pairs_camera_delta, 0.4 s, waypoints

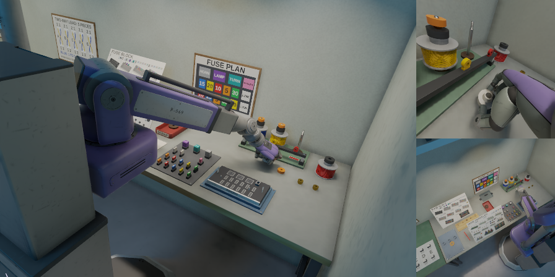R 258 95 1186, -1 65 76, 97 20 -16, 13, tips 17 24 105, 17 71 105, 7 32 70, -8 29 64, -17 31 57. Base. Camera 656, 10 -86 -49

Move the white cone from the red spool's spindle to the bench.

position x=-2 y=+13 z=+7 rotation rx=-0.3 ry=-0.2 rz=+0.1 grip=-13 thumb thumb_x=+0 thumb_y=+7 thumb_z=-2 index index_x=+1 index_y=-6 index_z=-2 middle middle_x=+0 middle_y=+0 middle_z=+1 ring ring_x=+0 ring_y=+0 ring_z=-1 little little_x=+0 little_y=+0 little_z=+1 | base forward=+0 left=+0 turn_left=+0.0
